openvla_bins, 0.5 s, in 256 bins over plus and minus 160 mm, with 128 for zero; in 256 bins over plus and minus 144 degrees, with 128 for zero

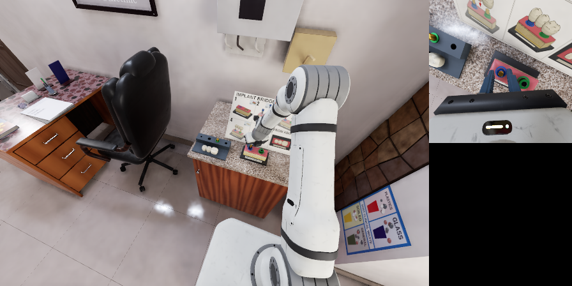R 209 7 916, -6 38 92, 99 -13 11, 26. Base. Camera 815, 0 -63 -77

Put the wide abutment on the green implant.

55 97 135 127 125 124 78 128 128 128
